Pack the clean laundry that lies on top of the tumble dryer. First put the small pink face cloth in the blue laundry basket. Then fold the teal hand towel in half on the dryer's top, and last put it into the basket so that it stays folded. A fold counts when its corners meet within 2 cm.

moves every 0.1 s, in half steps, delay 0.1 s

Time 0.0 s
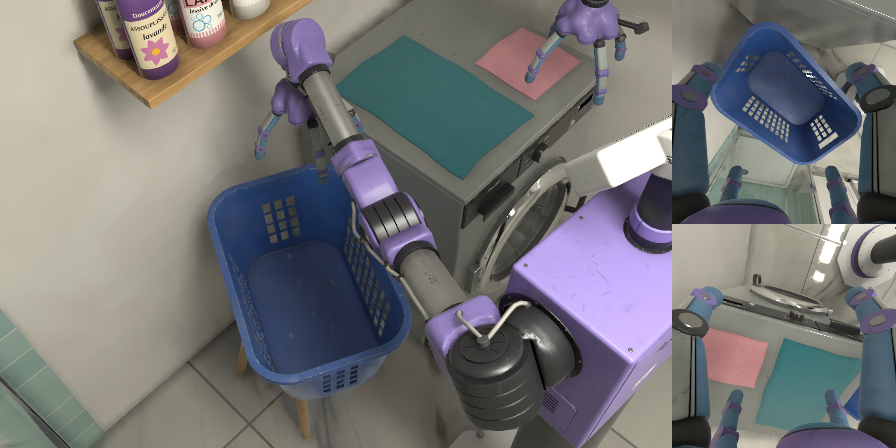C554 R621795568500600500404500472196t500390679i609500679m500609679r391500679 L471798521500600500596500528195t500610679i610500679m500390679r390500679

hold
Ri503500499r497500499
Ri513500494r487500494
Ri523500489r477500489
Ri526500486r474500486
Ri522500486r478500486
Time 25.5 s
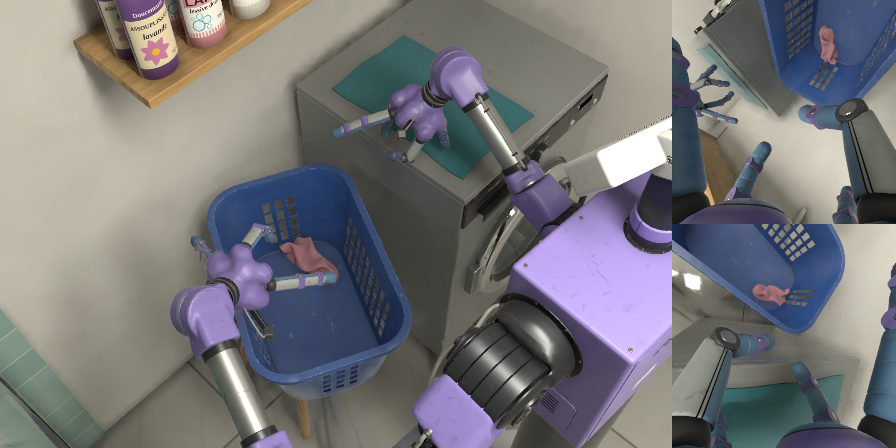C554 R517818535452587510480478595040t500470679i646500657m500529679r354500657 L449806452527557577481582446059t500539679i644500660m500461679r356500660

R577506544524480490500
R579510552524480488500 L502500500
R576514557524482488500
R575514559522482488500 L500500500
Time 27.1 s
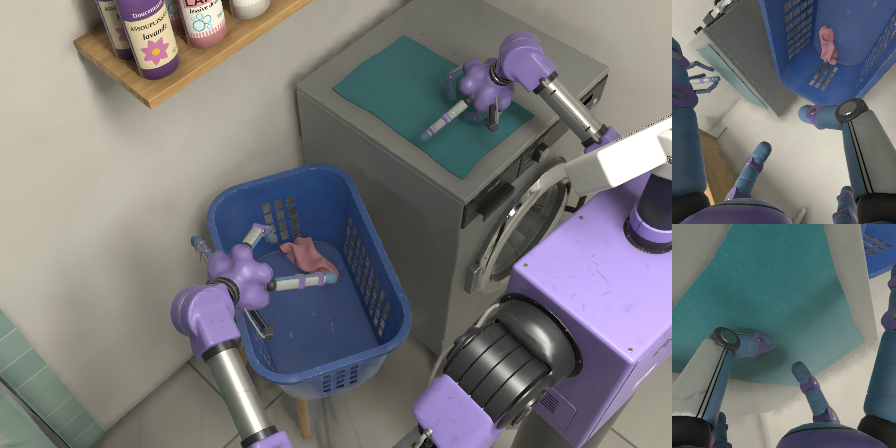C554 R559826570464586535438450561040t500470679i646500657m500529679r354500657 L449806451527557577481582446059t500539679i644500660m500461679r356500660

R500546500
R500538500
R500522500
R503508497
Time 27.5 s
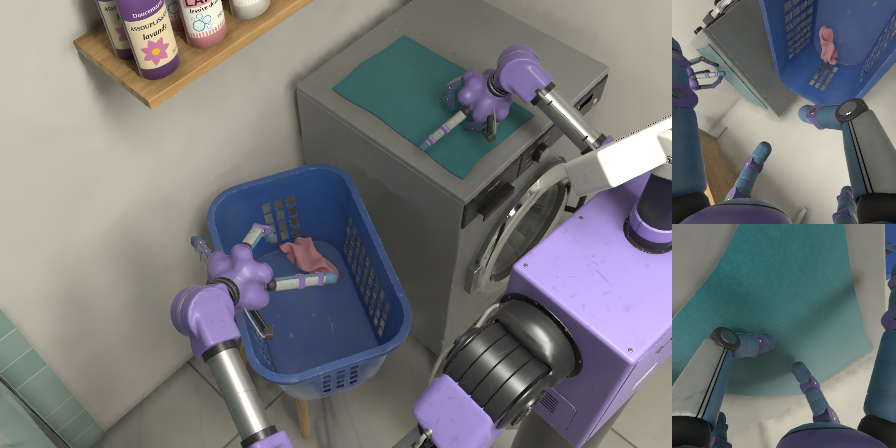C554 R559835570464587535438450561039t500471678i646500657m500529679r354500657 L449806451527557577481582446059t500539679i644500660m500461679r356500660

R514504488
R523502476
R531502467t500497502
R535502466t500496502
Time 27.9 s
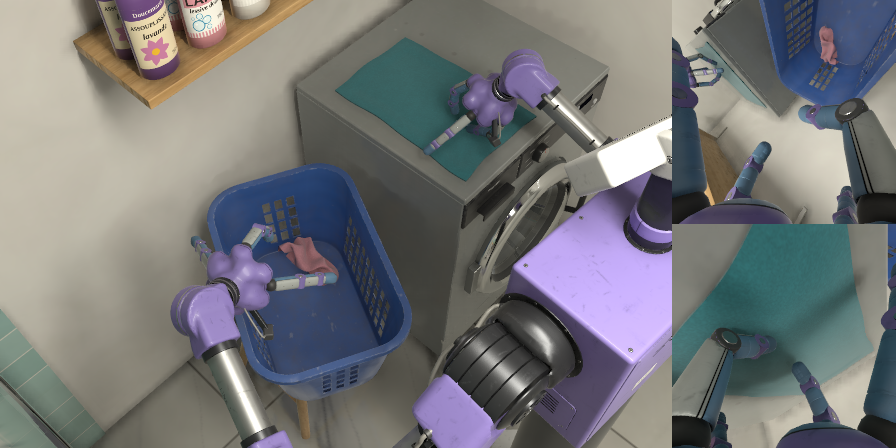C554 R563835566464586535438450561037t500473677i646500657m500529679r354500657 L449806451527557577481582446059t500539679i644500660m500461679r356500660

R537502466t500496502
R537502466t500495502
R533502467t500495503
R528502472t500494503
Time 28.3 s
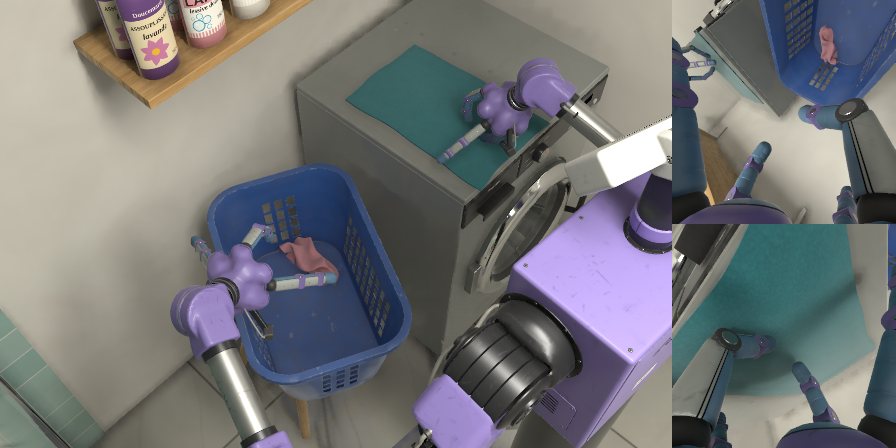C554 R569835560464586536439449561037t500473678i646500657m500529679r354500657 L449806451527557577481582446059t500539679i644500660m500461679r356500660

R518502483
Rt500494502
Rt500494502
Rt500493502
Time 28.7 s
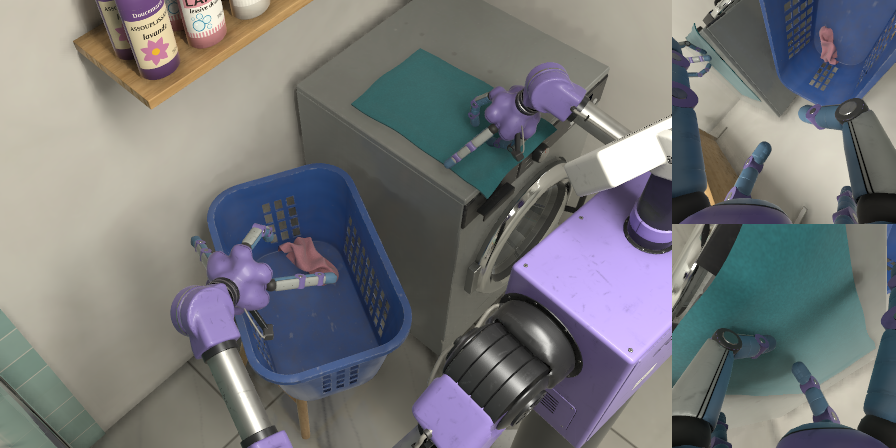C554 R573835556464586535439450561038t500472679i646500657m500529679r354500657 L449806451527557577481582446059t500539679i644500660m500461679r356500660

hold
R500502500
R502484500
R501462498t500494503
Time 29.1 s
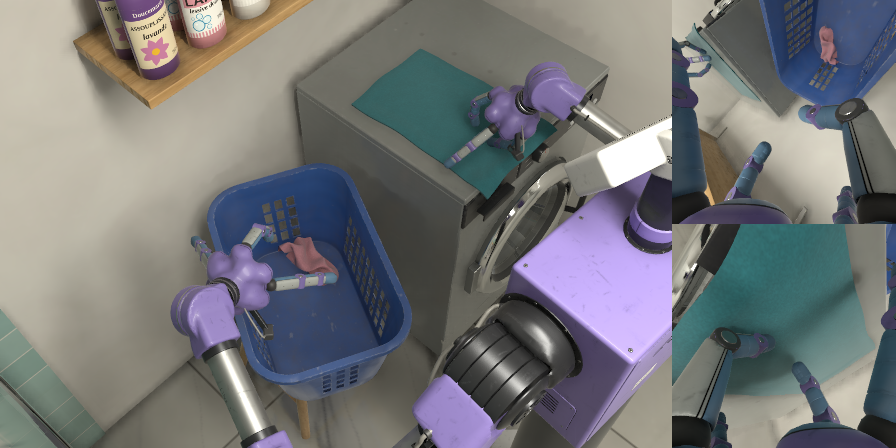C554 R573834556464586535438450561040t500470679i646500657m500529679r354500657 L449806451527557577481582446059t500539679i644500660m500461679r356500660

R502464475510500506500t500497501
R503482446522502513500t500503499
R506494424527502518500t500505498
R505494420528500520500
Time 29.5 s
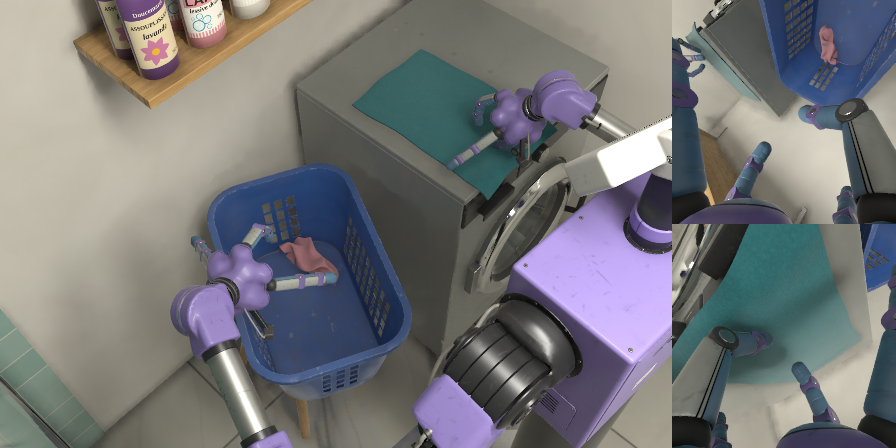C554 R574829549460580544442440556043t500467680i646500657m500529679r354500657 L449806451527557577481582446059t500539679i644500660m500461679r356500660

R507496420528500522500
R510498419526498522500
R513502422524498523500
R514506426520498524500
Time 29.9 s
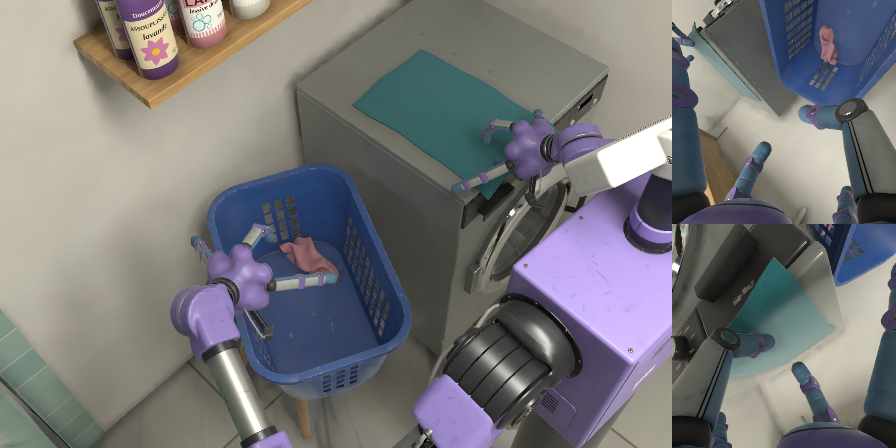C554 R575827533449563558453423542040t500470679i646500657m500529679r354500657 L449806451527557577481582446059t500539679i644500660m500461679r356500660

R516512434520496524500
R518520442520496522500
R518530450518496520500
R516536457517496518500
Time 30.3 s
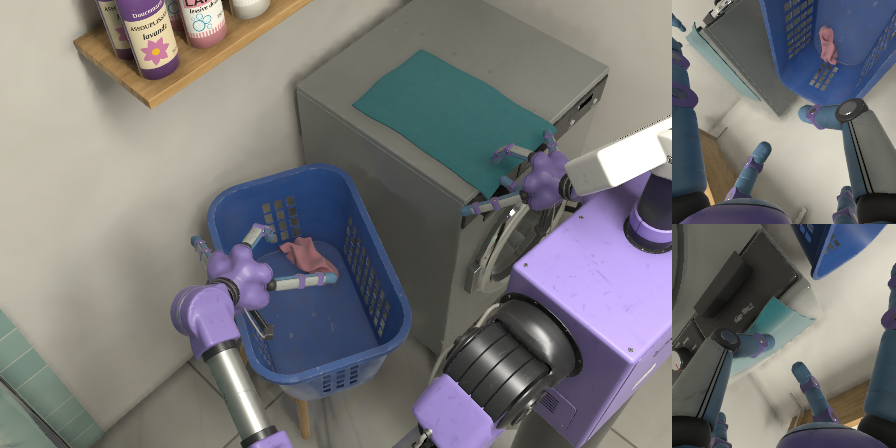C554 R578829519439545565465411529040t500470679i646500657m500529679r354500657 L449806451527557577481582446059t500539679i644500660m500461679r356500660

R512544464516496515500
R505550470517496510500
R496546476514496507500
R490540484509498504500
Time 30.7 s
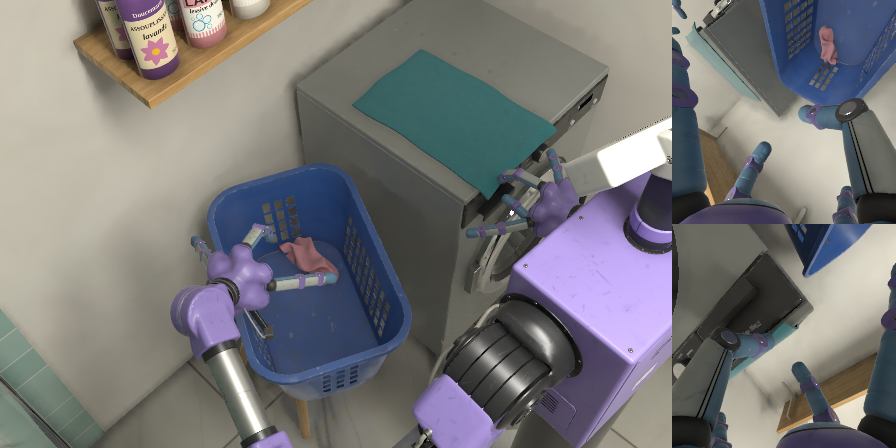C554 R580838512434531569473405517040t500470679i646500657m500529679r354500657 L449806451527557577481582446059t500539679i644500660m500461679r356500660

R487534489509498502500
R487528491
R495516495502498500500
hold
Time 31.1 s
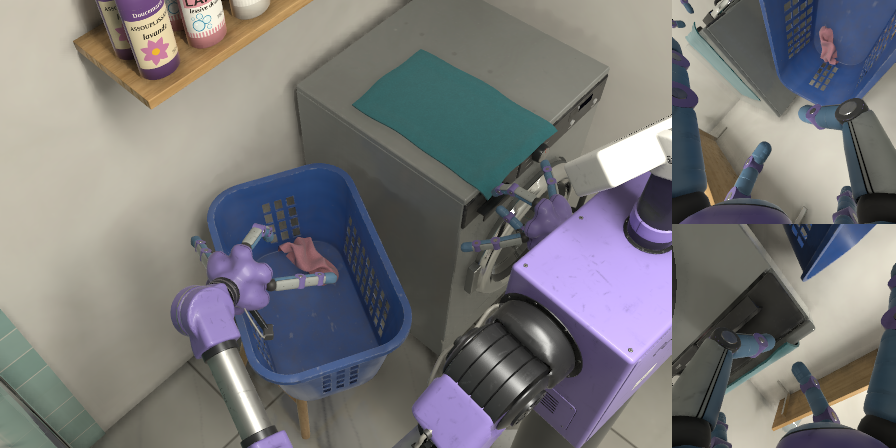C554 R578844510433527570474404512040t500470679i646500657m500529679r354500657 L449806451527557577481582446059t500539679i644500660m500461679r356500660

hold
R502500500
hold
R499502504
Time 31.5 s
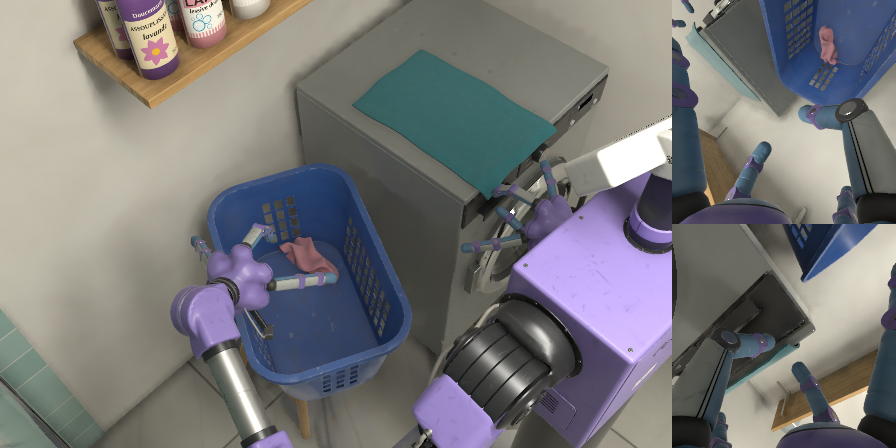C554 R578844509433527569474404512040t500470679i646500657m500529679r354500657 L449806451527557577481582446059t500539679i644500660m500461679r356500660

R493502512502500501500
R488504517503500503500
R488504517503500503500
R491504513
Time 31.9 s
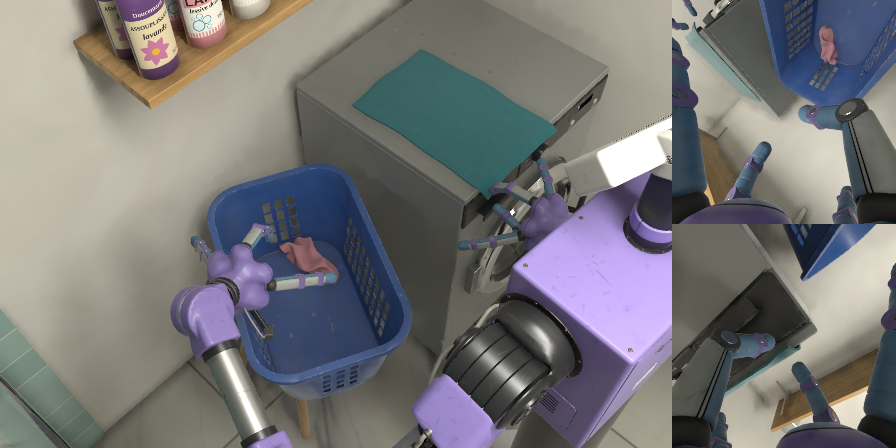C554 R576845512433525569475404511040t500470679i646500657m500529679r354500657 L449806451527557577481582446059t500539679i644500660m500461679r356500660

R494502510
R496502507
R494500508
R494500508
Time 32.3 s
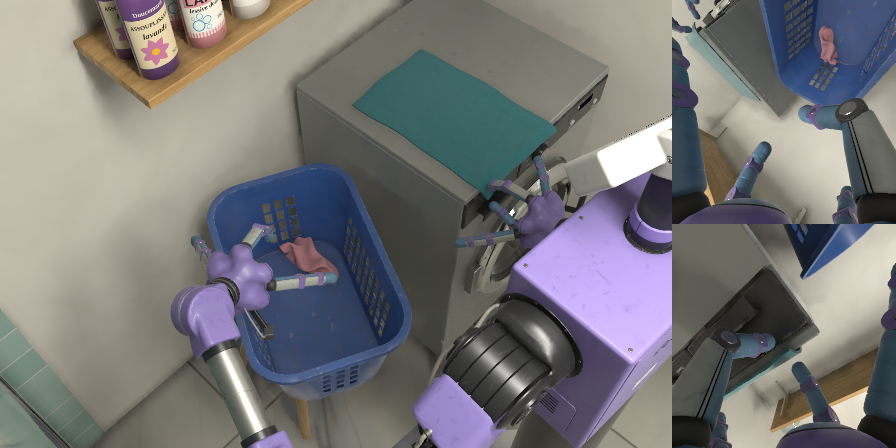C554 R575845514432524570476404510040t500470679i646500657m500529679r354500657 L449806451527557577481582446059t500539679i644500660m500461679r356500660

R492500508500500500500
R492500508
R490500509
R488500511
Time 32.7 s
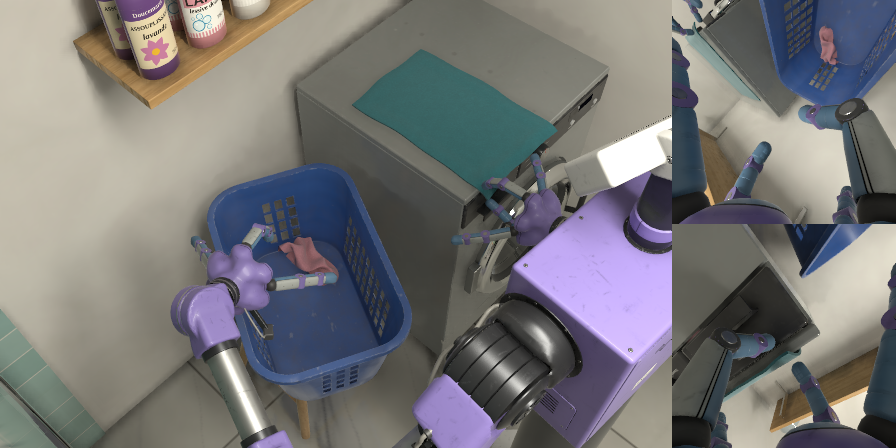C554 R573845516432523570476403509040t500470679i646500657m500529679r354500657 L449806451527557577481582446059t500539679i644500660m500461679r356500660

R486498512
R488498509
hold
hold
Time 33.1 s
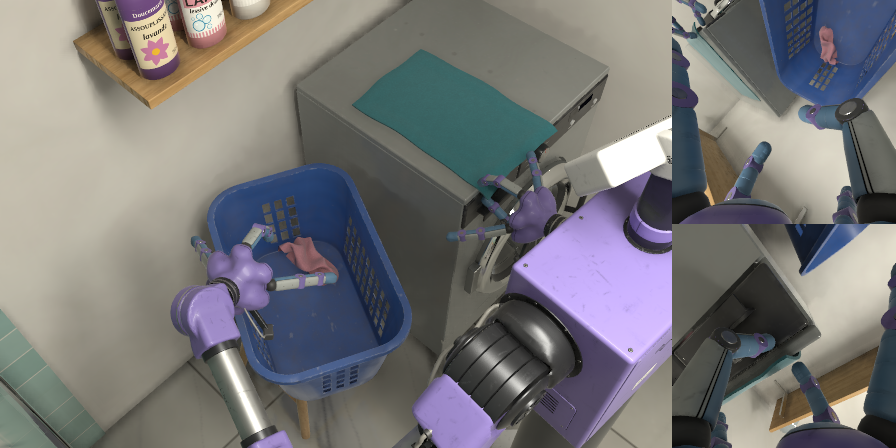C554 R571845518432522570477403508040t500470679i646500657m500529679r354500657 L449806451527557577481582446059t500539679i644500660m500461679r356500660

hold
R501498498500500500500t500505500m500495500
R503496497
R503496497t500506500m500495500
R503496497t500506500m500495500
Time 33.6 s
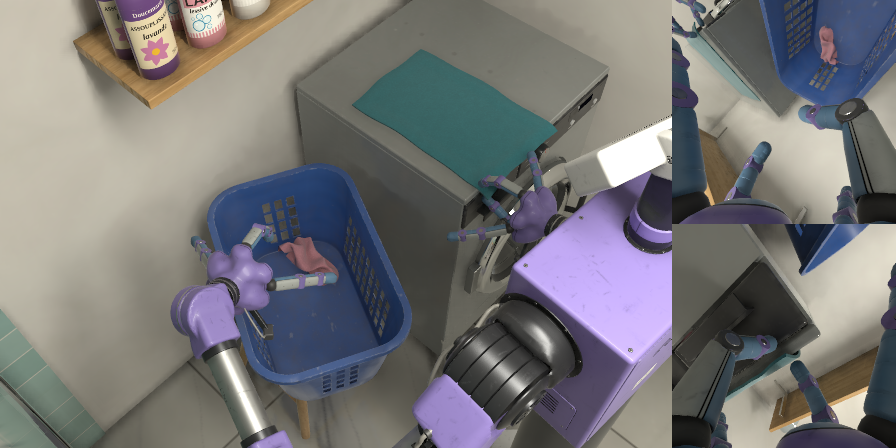C554 R571845518433522570477403508033t500473679i646500657m500526679r354500657 L449806451527557577481582446059t500539679i644500660m500461679r356500660

R503496497t500505500m500495500
R503496497t500506500m500495500
R503496497t500506500m500495500
R501494498t500506500m500495500
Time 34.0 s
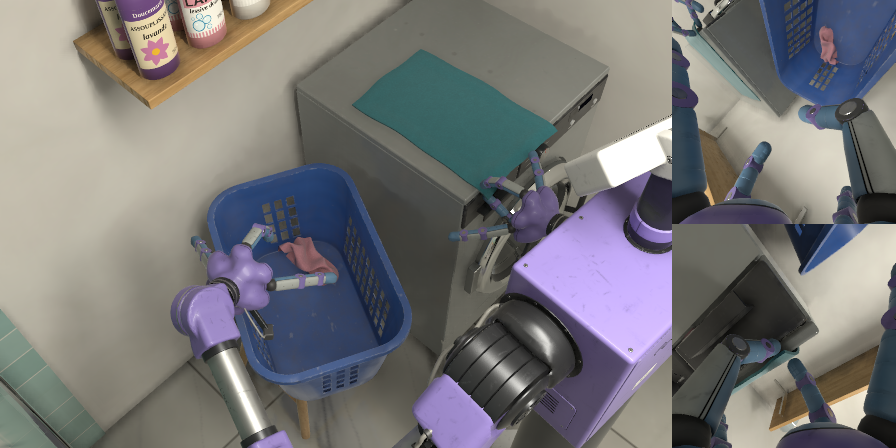C554 R572844517433522570477403509020t500481679i646500657m500520679r354500657 L449806451527557577481582446059t500539679i644500660m500461679r356500660

R501494498t500506500m500494500
R501494498t500506500m500494500
R503496497t500506500m500494500
R501496498t500506499m500494499
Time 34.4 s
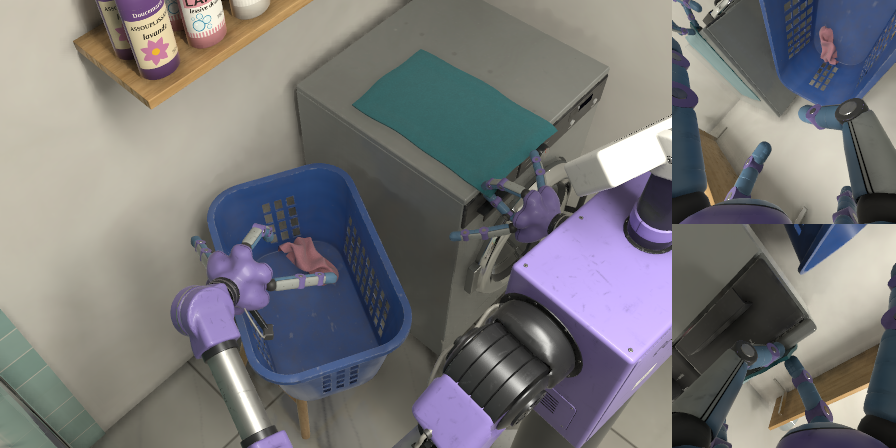C554 R572843516433522570477403508006t500489679i646500657m500514680r354500657 L449806451527557577481582446059t500539679i644500660m500461679r356500660

Rt500506499m500493499
R500498500t500507500m500492500
Rt500507500m500492500
Rt500516491i497500503m500478487r503500503
